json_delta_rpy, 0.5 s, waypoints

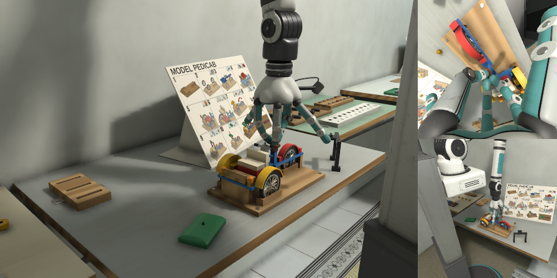R 327 50 119, 0 0 -100, -37 93 0, 6, tips 0 -10 146, 112 -36 130, 7 9 146, -7 9 146, -113 -37 129. Base. Camera -358 525 388, 87 -38 -31, -41 -91 0

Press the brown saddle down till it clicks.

{"arm": {"position": {"x": -2.0, "y": 0.7, "z": -24.3}, "grip": 0.03, "thumb": {"thumb_x": 0.0, "thumb_y": -0.5, "thumb_z": 0.9}, "index": {"index_x": 1.6, "index_y": -0.2, "index_z": -1.6}, "middle": {"middle_x": -1.0, "middle_y": -0.2, "middle_z": 0.6}, "ring": {"ring_x": 1.4, "ring_y": 0.0, "ring_z": 0.5}, "little": {"little_x": -0.3, "little_y": 0.2, "little_z": -0.6}}, "base": {"forward": 0.2, "left": 0.1, "turn_left": 0.0}}
